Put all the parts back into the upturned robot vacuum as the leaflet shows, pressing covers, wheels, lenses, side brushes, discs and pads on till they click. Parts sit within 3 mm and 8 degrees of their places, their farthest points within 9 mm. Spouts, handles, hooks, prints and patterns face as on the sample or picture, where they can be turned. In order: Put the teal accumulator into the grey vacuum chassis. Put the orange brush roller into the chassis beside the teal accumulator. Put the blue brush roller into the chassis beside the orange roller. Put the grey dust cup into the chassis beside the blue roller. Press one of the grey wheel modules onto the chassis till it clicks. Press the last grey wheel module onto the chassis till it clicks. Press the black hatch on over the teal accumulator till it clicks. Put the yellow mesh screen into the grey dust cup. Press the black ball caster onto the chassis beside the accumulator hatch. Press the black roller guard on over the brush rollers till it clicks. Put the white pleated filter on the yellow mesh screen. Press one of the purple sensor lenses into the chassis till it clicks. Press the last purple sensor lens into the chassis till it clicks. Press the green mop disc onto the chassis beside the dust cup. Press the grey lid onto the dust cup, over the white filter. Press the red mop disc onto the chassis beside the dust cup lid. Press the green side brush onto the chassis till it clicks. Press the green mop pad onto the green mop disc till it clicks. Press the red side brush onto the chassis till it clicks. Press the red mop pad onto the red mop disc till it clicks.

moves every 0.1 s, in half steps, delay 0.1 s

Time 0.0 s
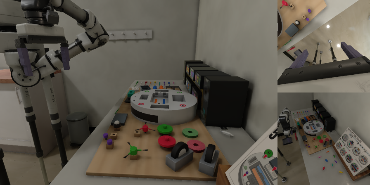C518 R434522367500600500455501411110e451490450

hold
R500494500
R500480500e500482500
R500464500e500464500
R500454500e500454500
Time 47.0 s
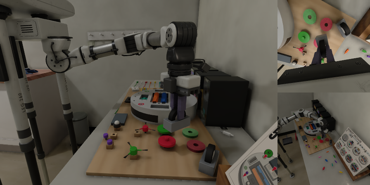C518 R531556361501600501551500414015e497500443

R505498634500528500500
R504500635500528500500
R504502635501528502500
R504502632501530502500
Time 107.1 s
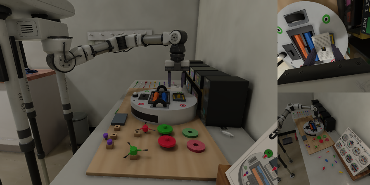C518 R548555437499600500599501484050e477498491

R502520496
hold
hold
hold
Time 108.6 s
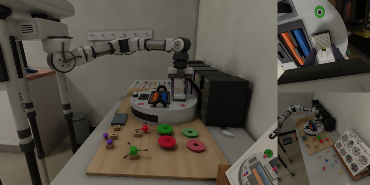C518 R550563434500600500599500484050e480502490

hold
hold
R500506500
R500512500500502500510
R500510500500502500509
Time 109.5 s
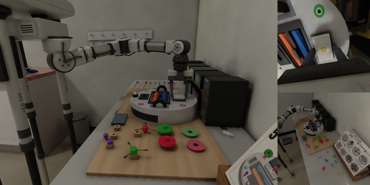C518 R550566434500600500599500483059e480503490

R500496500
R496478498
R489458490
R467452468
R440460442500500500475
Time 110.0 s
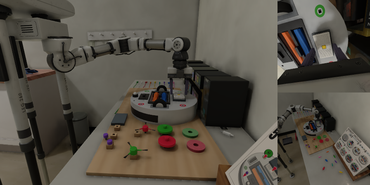C518 R549561433500600500599500483059e479501490

R425476424
R415490416
R411498413e508492486
R411500413
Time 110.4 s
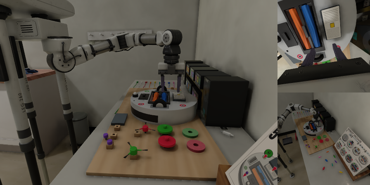C518 R534555419500600500599500483051e479496489

R412502415
R414500414
R412500415
R411500413
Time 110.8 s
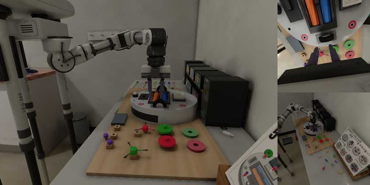C518 R516555401501600500599500483034e482494483

R411500413
R414500414
R412500415
R412504415
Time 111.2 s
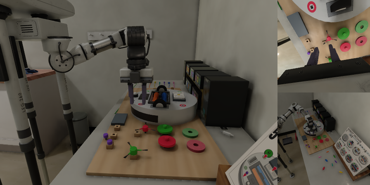C518 R498555382501600500599499483034e487490471

R417522419
R426544426
R445566447
R467578468
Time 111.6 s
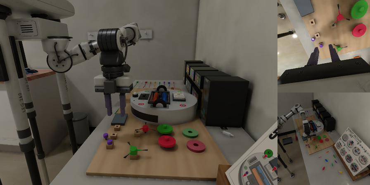C518 R481560365501600501599500483034e492489453

R487566487
R496542498
R500520500500500500500
hold
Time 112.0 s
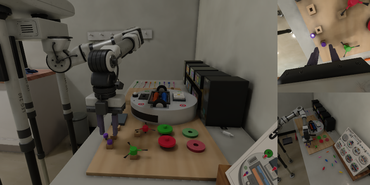C518 R476573361500600500599500483034e495495446

hold
hold
hold
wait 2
R500514500
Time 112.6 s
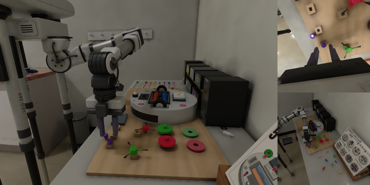C518 R477574361500600500599500483034e495495446

R500530500
R500534500
R501526502
R501514502
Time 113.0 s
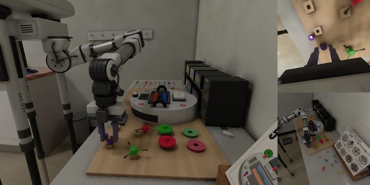C518 R477579361500600501599500483034e496498445

hold
hold
R500500500500500500466
hold
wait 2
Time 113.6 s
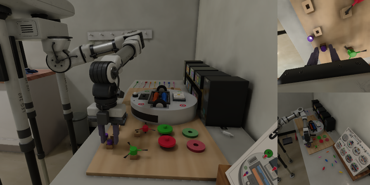C518 R477580361500600500599500483034e496499445

hold
hold
hold
hold
R500484500
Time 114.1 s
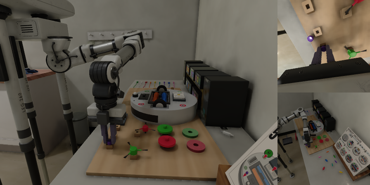C518 R477580361500600500599500483016e496499445

R501464502
R503440510
R507424524
R515422556
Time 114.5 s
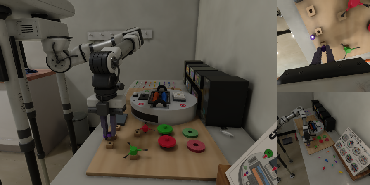C518 R477571362500600500599500483016e495495447

R524432591
R531458614
R534482624
R535496626
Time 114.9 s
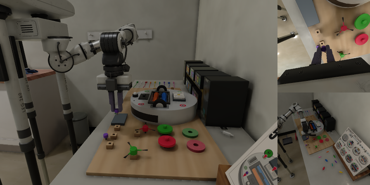C518 R482559382501600500599499483016e488488467

R536500627e433520621
R536502627
R535502626
R533502618
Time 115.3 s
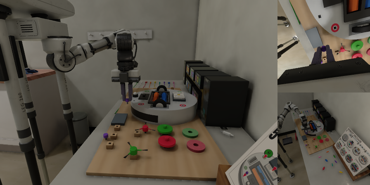C518 R489559409500600500599500483016e474492493

R529504604
R519512570
R510520536
hold
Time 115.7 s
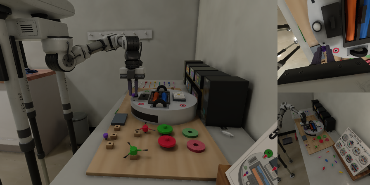C518 R494561427500600500599500483016e458496509

R501506502
hold
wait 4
R502502499
R502506499
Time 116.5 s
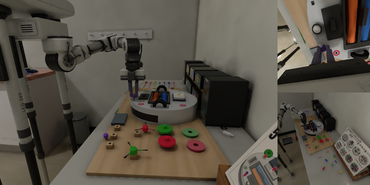C518 R494562428500600500599500483016e458497509

R500510500
R500512500
R500508500
hold
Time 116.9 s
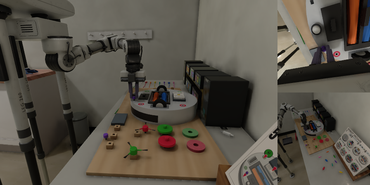C518 R494564428500600501599500483016e458497509

hold
hold
R500510500
R500518500
R500522500
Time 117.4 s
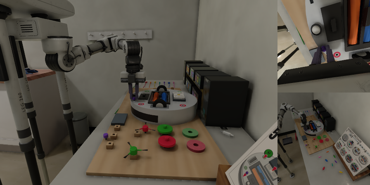C518 R494566428500600500599500483016e458498509

R500520500
R500528500
R500534500
R500536500
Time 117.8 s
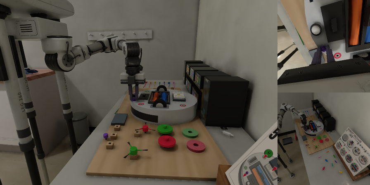C518 R494567428501600500599499483016e459499509

hold
hold
hold
R501516502
R500504500501500502510
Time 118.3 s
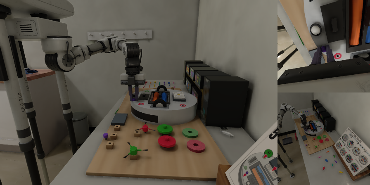C518 R494568428501600500599499483016e459499509

R500500500501500502509
hold
hold
hold
